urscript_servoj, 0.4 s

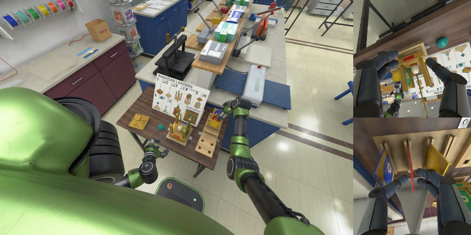R joints -11 31 70 11 -64 -165, 687 -34 103, -11 34 -93, -99 -4 10, 17, tips 0 -17 146, 12 17 146, -12 17 147. L joints -41 -53 137 -67 -74 -52, 300 229 114, 64 -6 -77, 42 86 28, 55, tips 0 37 145, 12 -36 147, -12 -36 146. Torso joints 651. Base. Camera 96 31 844, 50 24 -83, 43 -90 0
servoj([-0.1899, 0.5426, 1.2222, 0.1936, -1.1169, -2.8718]) # right
rq_move(221) # right
set_thumb([0.000, -0.017, 0.146]) # right
set_index([0.012, 0.017, 0.146]) # right
set_middle([-0.012, 0.017, 0.147]) # right
servoj([-0.7105, -0.9208, 2.3994, -1.1608, -1.2890, -0.9108]) # left
rq_move(143) # left
set_thumb([0.000, 0.037, 0.145]) # left
set_index([0.012, -0.036, 0.147]) # left
set_middle([-0.012, -0.036, 0.146]) # left
set_torso([0.651])
set_base([0.000, 0.000, 0.0000])

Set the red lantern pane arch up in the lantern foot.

servoj([-0.1904, 0.5402, 1.2148, 0.1935, -1.1055, -2.8727]) # right
rq_move(220) # right
set_index([0.012, 0.016, 0.146]) # right
set_middle([-0.012, -0.035, 0.146]) # left
set_base([0.000, 0.000, -0.0001])
